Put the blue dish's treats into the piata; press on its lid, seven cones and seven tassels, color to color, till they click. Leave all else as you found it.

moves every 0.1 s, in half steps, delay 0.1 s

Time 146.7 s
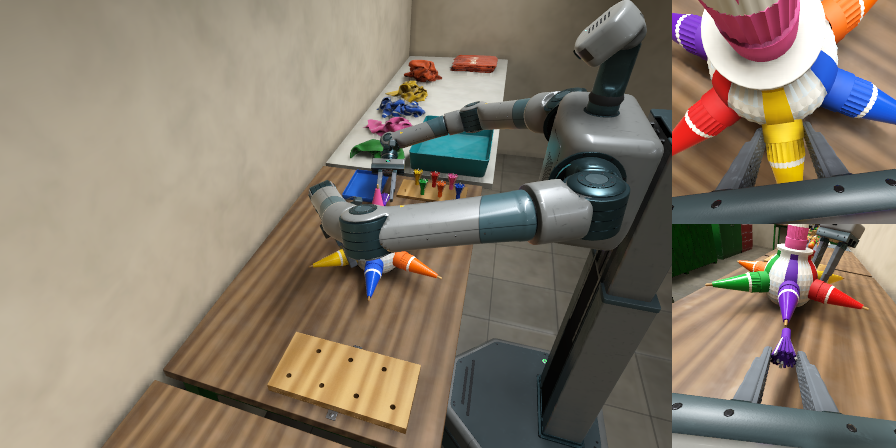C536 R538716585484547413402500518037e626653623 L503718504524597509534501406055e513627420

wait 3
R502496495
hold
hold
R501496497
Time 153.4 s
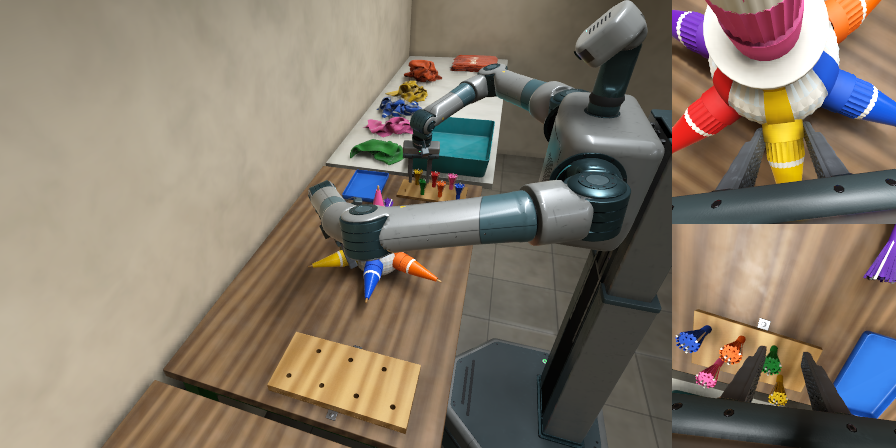C536 R574708605505596526402500518053e641624634 L503718503524597508532500405055e513627421

R530540546536500493500
R518538532
R509528518
hold
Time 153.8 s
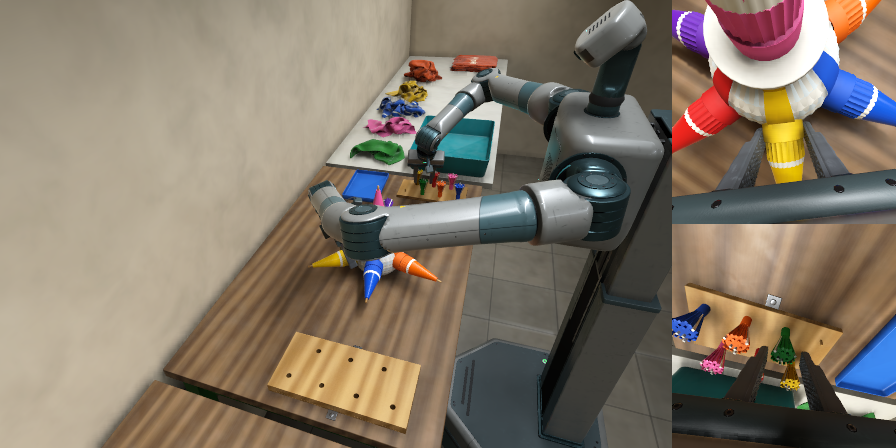C536 R579714613508589546402499518048e636628633 L503718503524597508532500405055e513627421

R503506503
hold
hold
hold
R501498497500500500495
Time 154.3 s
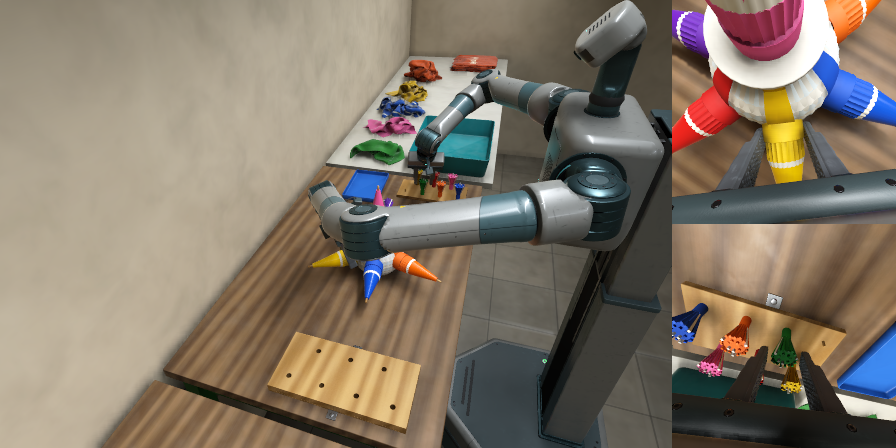C536 R579715614508588546402500518048e637628633 L503718503524597508532500405055e513627421

hold
R501498497500500500495
hold
R502494499500500500495 L501498504500494500500
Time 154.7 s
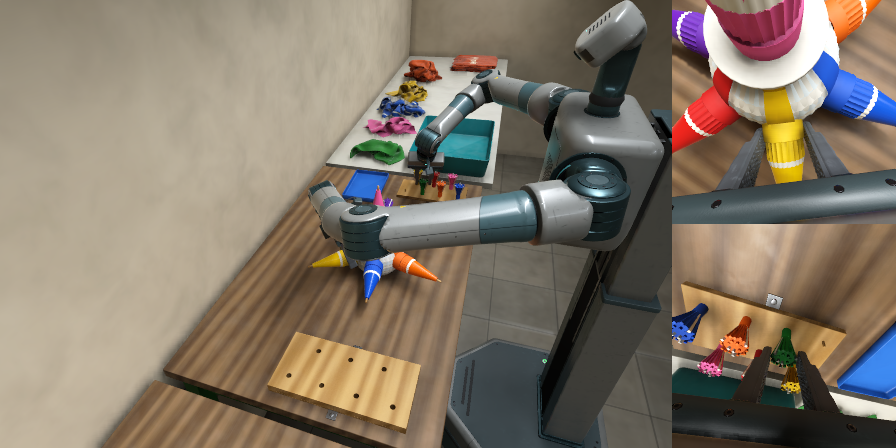C536 R579715614508588546402500518038e637629633 L503718503524597508532500405055e513627421

R502472499 L504498500500490500500
R499450498 L507498495502480499500
R492440495492500501500 L513498482502466499500
R483446489480500503500 L517498472502450499500
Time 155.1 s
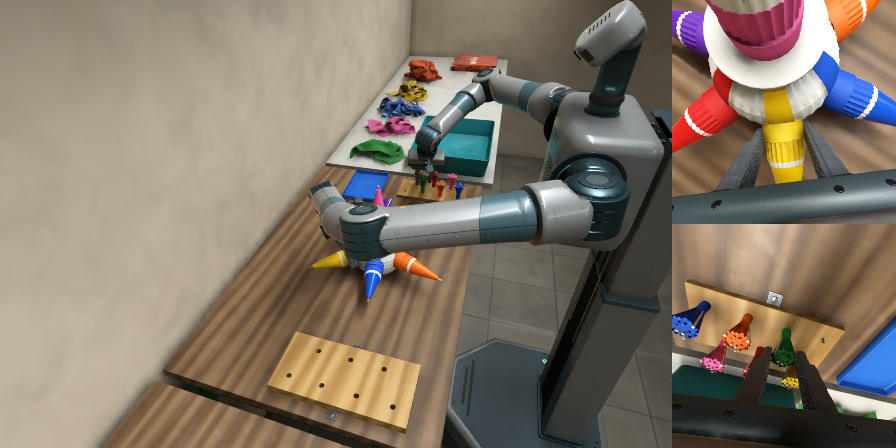C536 R579711614508589546402500518036e638626634 L503718502524597509537500407055e513627418

R463468480458500507508 L524498461500440500500e501488429
R444490465434500512500 L531498457500434500500e503482422
R426510457418500515500 L539498456502432499500
R419520453409500519500 L543498461502432499500
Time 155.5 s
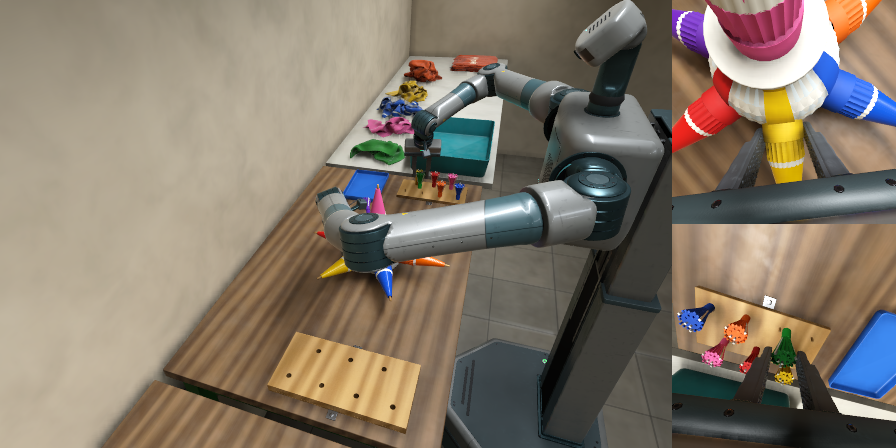C536 R573706610505597522402501518037e643623635 L507718497519597517567500425055e513624405

R414524451405500520500e508524499 L547498465502430499500
R412524454403502521500 L551496470502432499500
R410522454403502521500 L550496475502434499500
R409520457405504520500 L548496480502440499500
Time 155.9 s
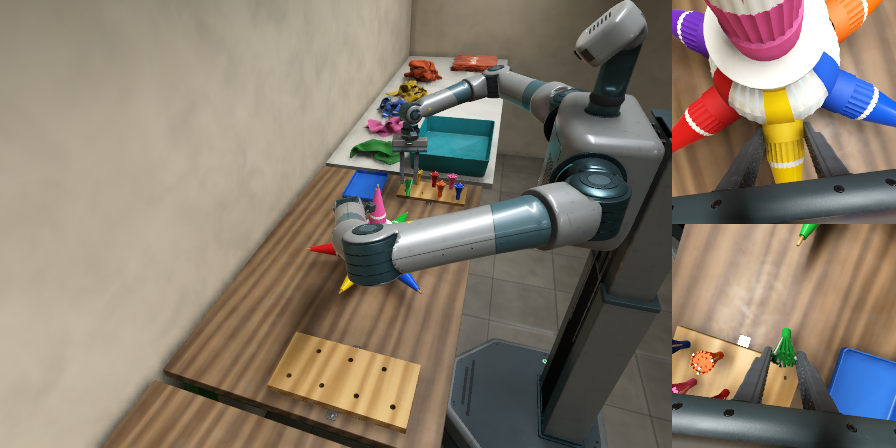C536 R559711602497595468401502517037e643628634 L515718491510597523591500458056e515623395

R410518454408504522500 L537496486499452498500
R414516451411504520500 L526496490499466498500
R427516442423502518500 L512498493499480498500
R441514432441502513500
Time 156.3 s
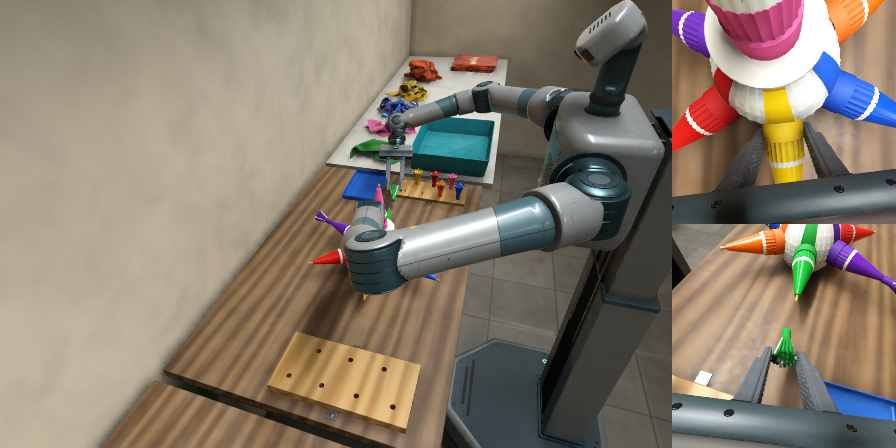C536 R545714595488565425402501517037e631645628 L521718489504597525598501482056e516623392

R460508438463502510500
R479504455
R493500475
R500498487
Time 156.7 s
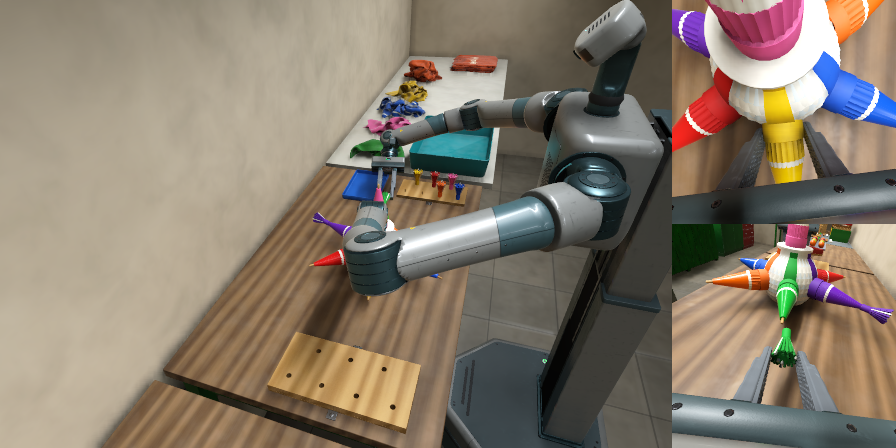C536 R538716586484547413402500518037e626652624 L521718489504597526599500484056e516623392

hold
hold
hold
hold
hold
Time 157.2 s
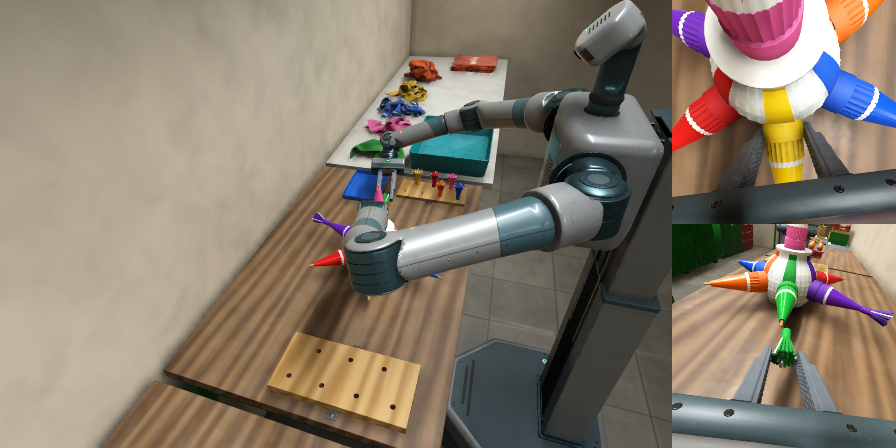C536 R538716585484547413402500518037e626652624 L521718489504597526599500484056e516623392

R500496496
L497496493
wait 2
R506496493
R510496492500502500500
R512496491
R512498493500504500500
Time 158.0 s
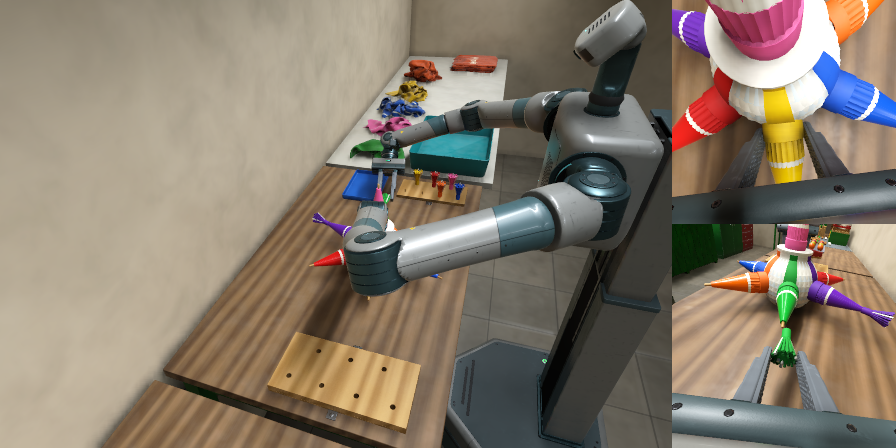C536 R539716585484547413402500519037e627652624 L521718489504597526599501484056e516623392

R512498491
R512498491502504499500
R508496488
R503496484
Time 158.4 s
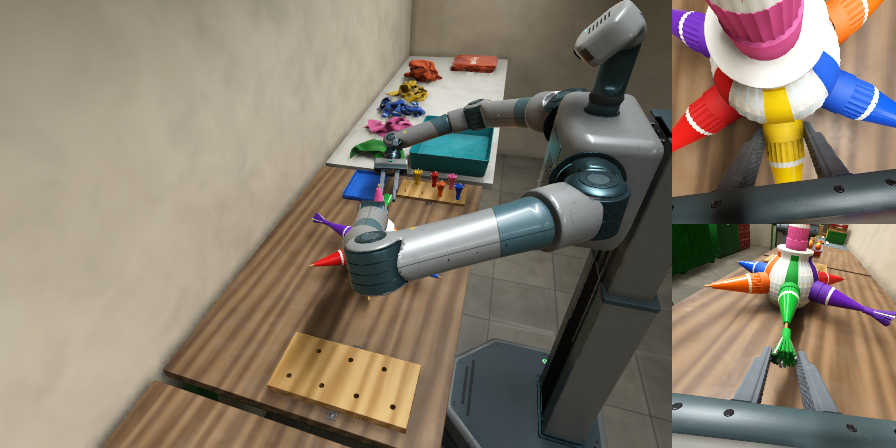C536 R540716584482548414402500521037e630652626 L521718489504597526599501484056e516623392

R501498478
R497498475e490498497
R499498479
hold
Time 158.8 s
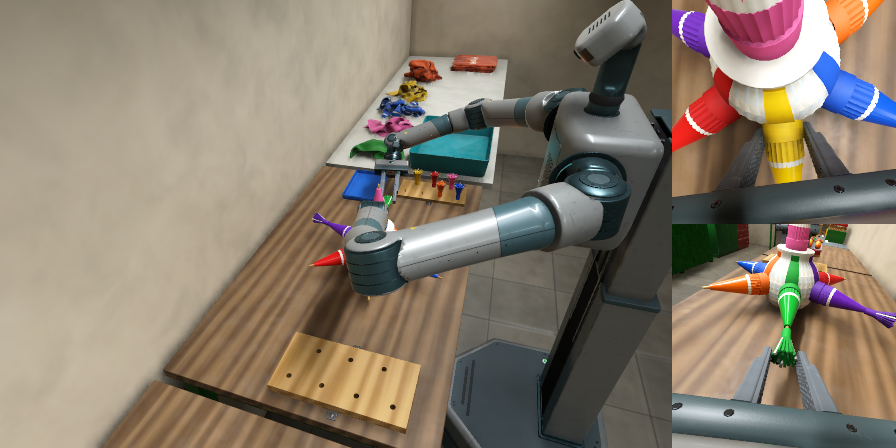C536 R540716580482548414402500521037e631651626 L521718489504597526599501484056e516623392

hold
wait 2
R499496492
R500496487500500500510
R500498487500500500507
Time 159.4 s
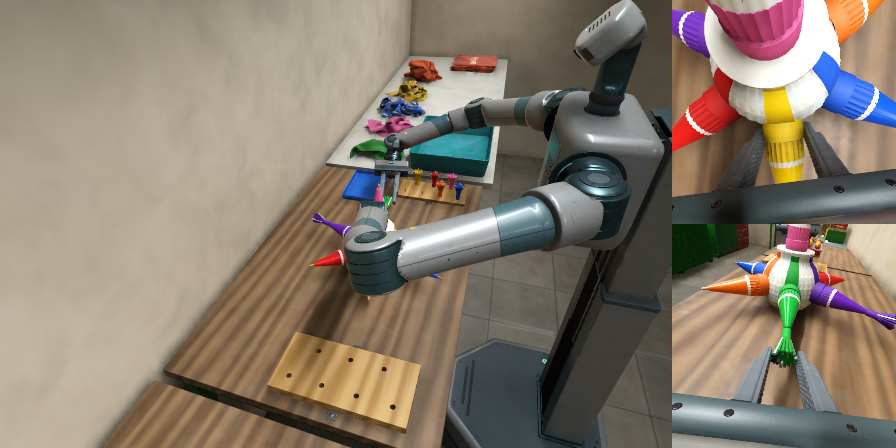C536 R540716580482548414402500521037e631651626 L521718489504597526599501484056e516623392

R501498491
hold
R503498501
R507500525
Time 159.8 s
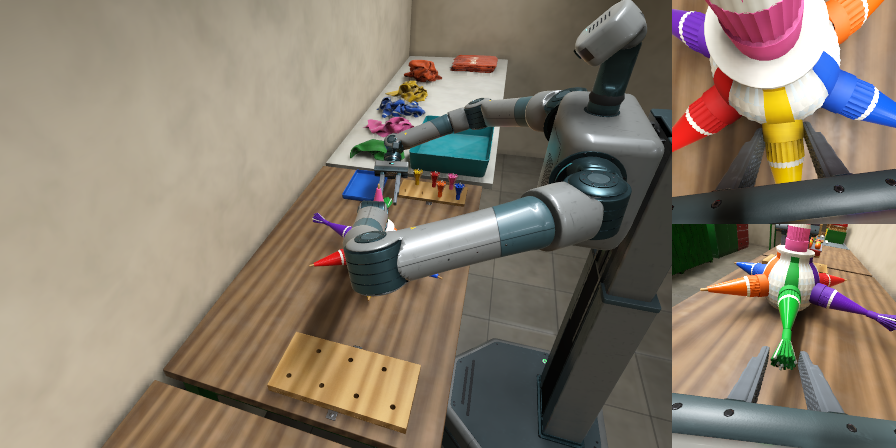C536 R540716579482548414402500521044e631651626 L521718489504597526599501484056e516623392

R516502548
R535502538
R550500509
R542498480
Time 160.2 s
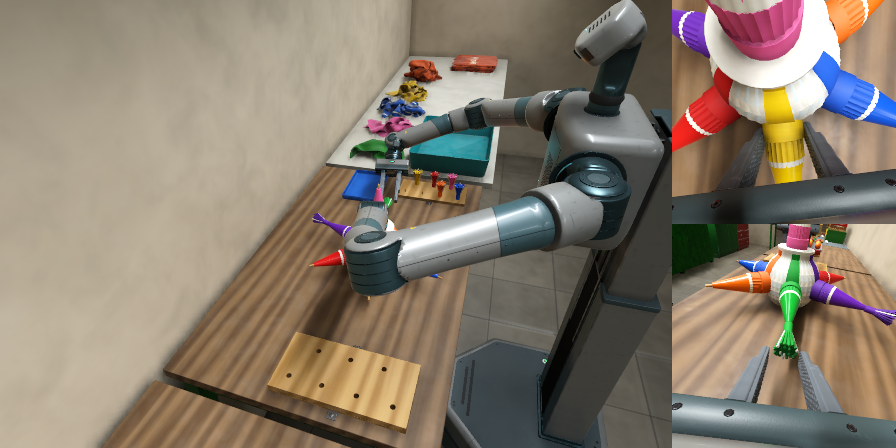C536 R542716584482548414402500521044e632651626 L521718489504597526599501484056e516623392

R522498466
R504498460
R495498459
R495496463
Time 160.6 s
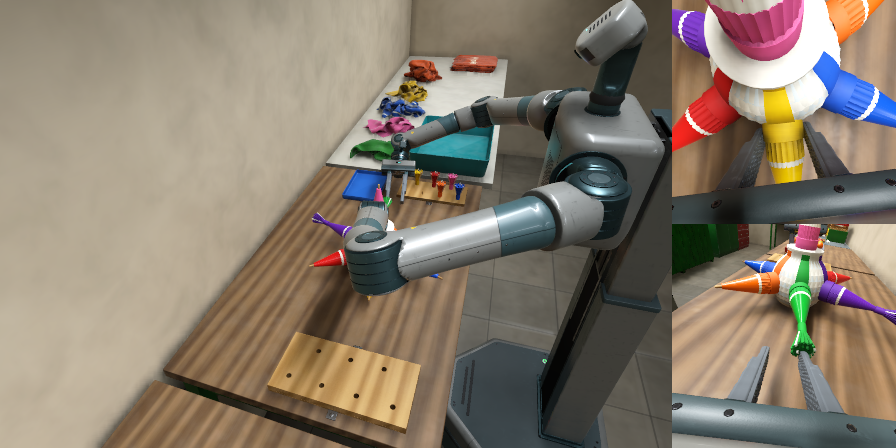C536 R547717581482548414402500521044e637651628 L521718489503597525599501484056e516623392

R498496473
R502498495
R507498512
R506498517
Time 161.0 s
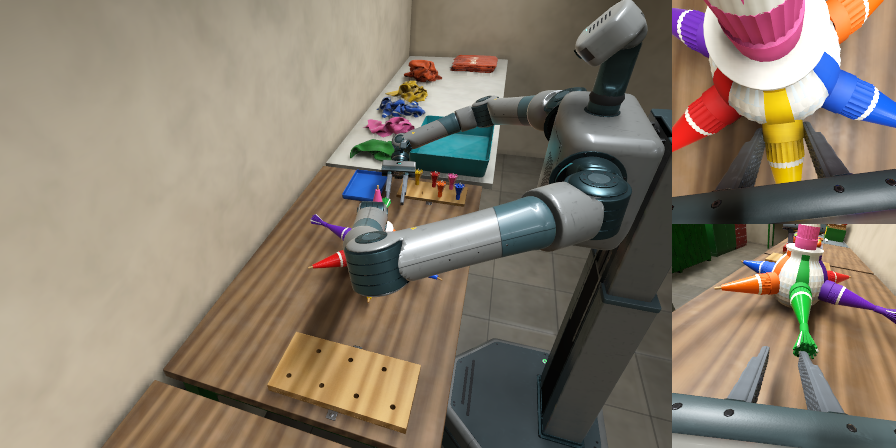C536 R547716580481548414402500522044e637651628 L521718487503597524599500485056e516623391

hold
hold
hold
hold
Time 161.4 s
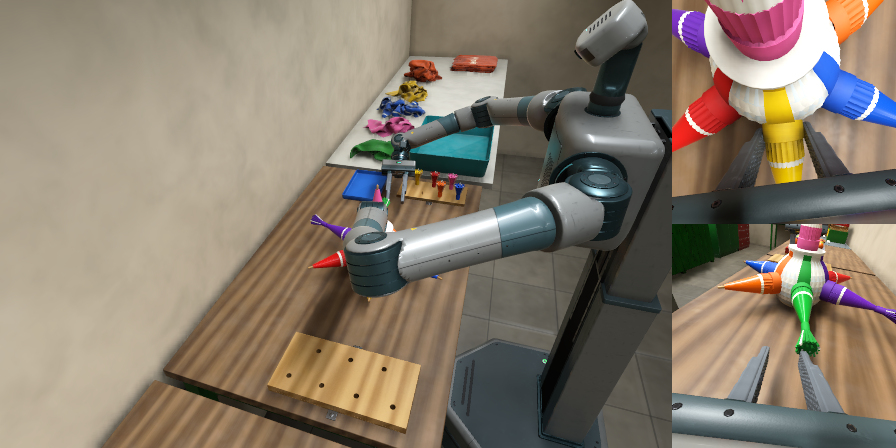C536 R547716582482548414402500521044e637651628 L521718488503597525599500485056e516623391

hold
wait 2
R501500502
hold
hold
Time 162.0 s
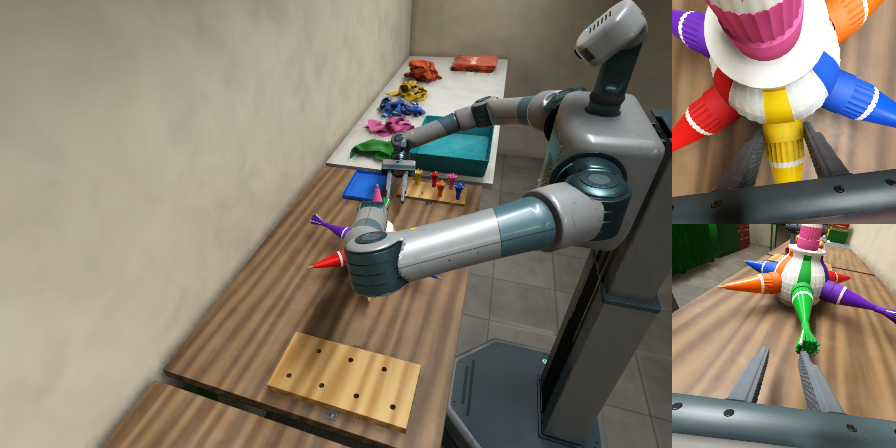C536 R547717582482548414402500521044e637651628 L521718488503597525599500485056e516623391

hold
R507490514508502499500
R516482530520506497509e525456521
R532478546541518489500
R549478552557530481500
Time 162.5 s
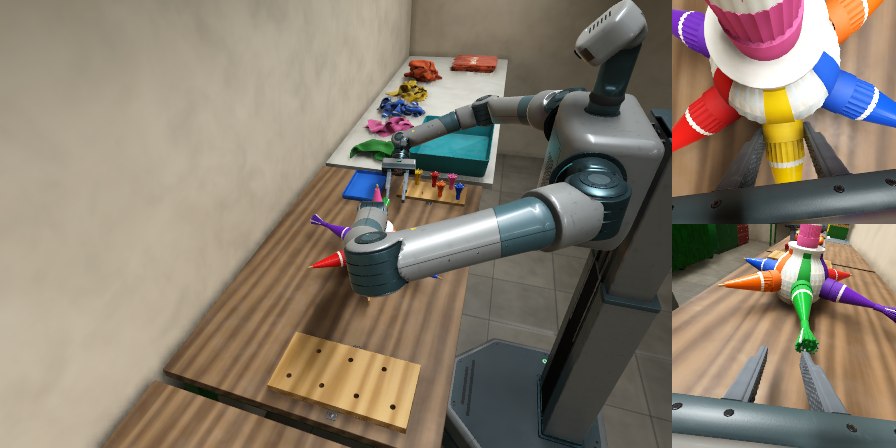C536 R548716584481551416402500522053e639648629 L521718488503597525599500485056e516623391

R561480548567538475500
R566480539569542472500
R568482532568544470500
R569482530564546466500
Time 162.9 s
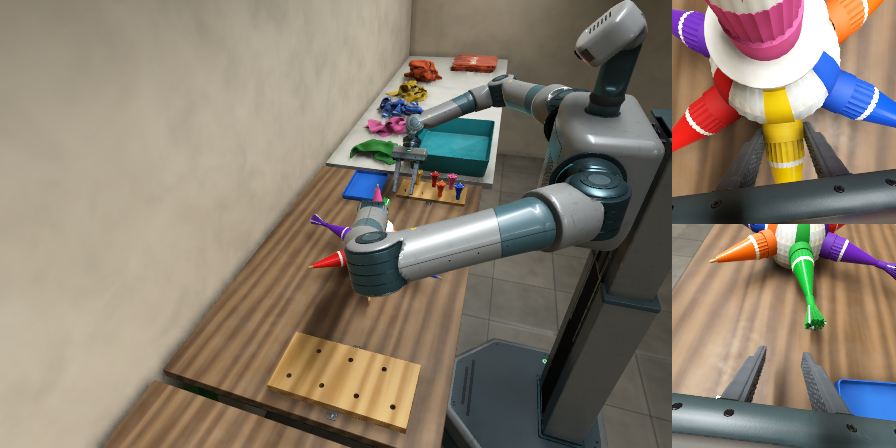C536 R558713593477582448410502543053e655629636 L521718488503597525599500486056e516623391

R571482531564548461500
R579480535565550452500
R586476536566554443500
R595472537564556436500
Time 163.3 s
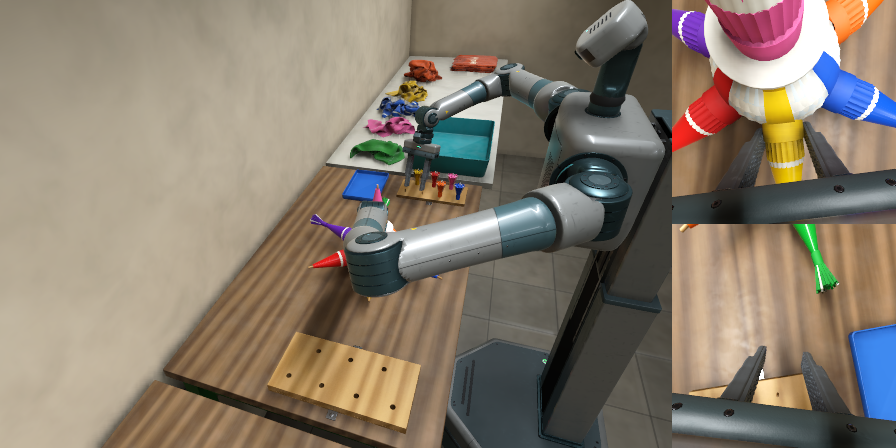C536 R569710597487597481422502563053e656624636 L521718488503597525599500486056e516623391

R601472537561556430500
R604490534551552432500e400504484
R603514530541544438495e417512484
R584534524526530456500
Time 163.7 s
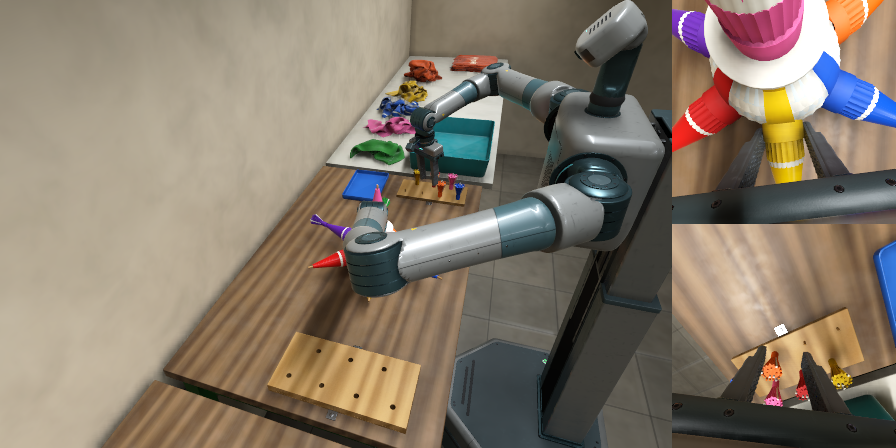C536 R586707603526595515449500586052e639624634 L521718488503597525599500485056e516623392

R562542517514516474500
R536536512
R521526505
R511516502
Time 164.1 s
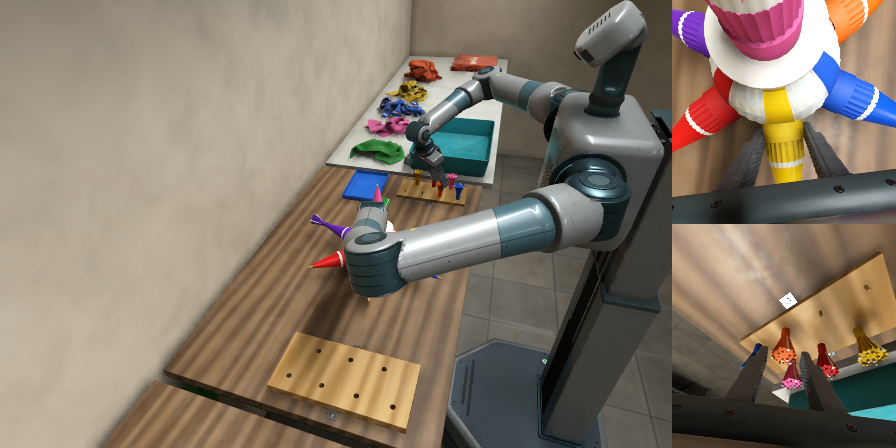C536 R596714606542588519458500591048e637627633 L521718488503597525599500485056e516623391

hold
hold
hold
hold
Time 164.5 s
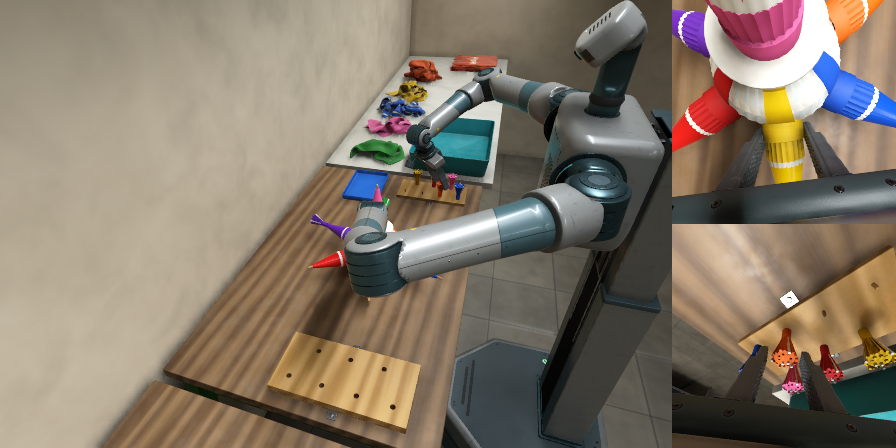C536 R597715607543588520458500591048e637627633 L521718488503597525599500485056e516623391

R502498499500500500495
hold
R502498499500500500495
hold
R502498499500500500497
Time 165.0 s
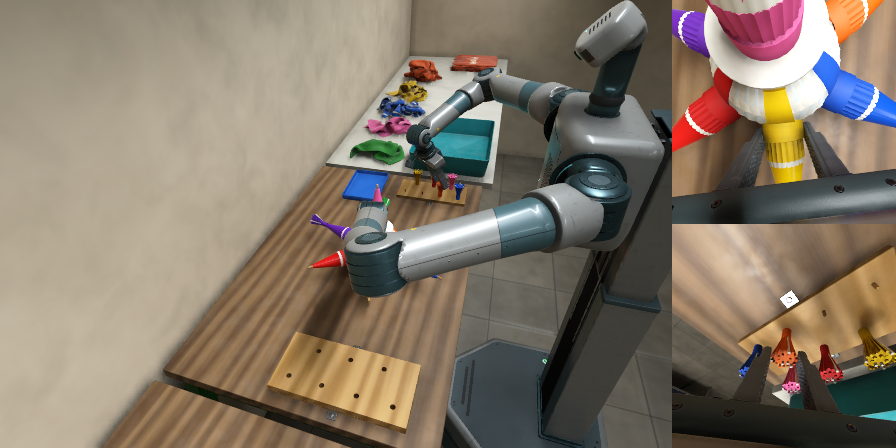C536 R597715607543588520458500591038e637627633 L521718488503597525599500485056e516623391

hold
R502486499500500500497 L505498502502498499500
R502462499 L510498503502492499500
R495444498500498504500 L518498502502480499500e500500504
R484438497495492510500 L530498501502466499500
